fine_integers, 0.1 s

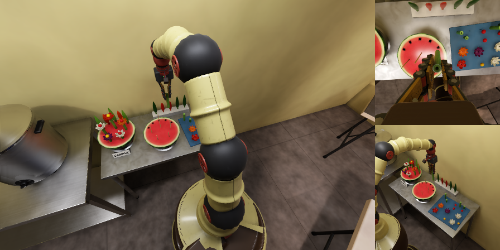R 657 -171 353, 1 -1 -100, -34 -94 1, 14. Camera 38 145 982, 47 -36 -80, -60 -80 0
65731,-17099,35317,30846,-5484,177,1449

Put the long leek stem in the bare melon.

66044,-12382,37453,30907,-5493,84,41
